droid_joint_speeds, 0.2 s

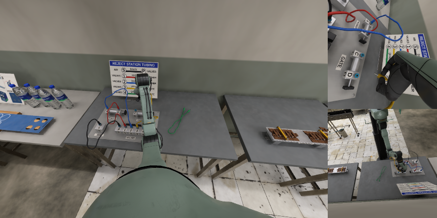R joints 4 39 98 5 -102 -51, 742 -46 173, 16 -42 -90, 77 62 -15, 0, tips 24 41 128, 25 65 130, 8 55 76, -13 52 67. Torso joints 608. Base. Head -15 48. Camera 107 -20 737, 65 -17 -74, -26 -97 0

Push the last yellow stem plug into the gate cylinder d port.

[-0.05, -0.07, -0.05, 0.27, 0.14, -0.92, 1.00, 0.000, 0.000, 0.000, 0.000, 0.000, 0.000, 0.000, 0.000, 0.000, 0.000, 0.000, 0.000, 0.000, 0.000, 0.000, 0.00, 0.00, 0.00]
